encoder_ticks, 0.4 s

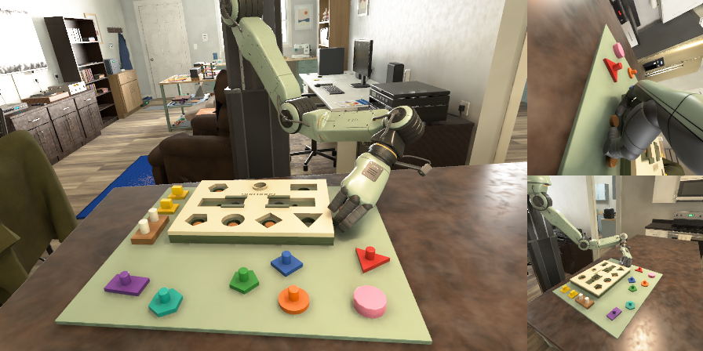R joints -46 33 68 -49 -104 47, 584 291 11, -14 -46 -88, 93 -37 5, 16, tips 22 31 129, 23 80 131, 7 52 89, -13 48 79. Torso joints 703. Base. Camera 1224 211 426, -90 -14 -41, -12 99 -7
1528,2422,2825,1491,869,2588,16,22,31,129,23,80,131,7,52,89,-13,48,79,703,0,0,2048

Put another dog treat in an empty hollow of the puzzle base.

1527,2422,2818,1493,873,2593,9,22,35,129,24,74,131,8,53,89,-13,48,79,703,0,0,2048
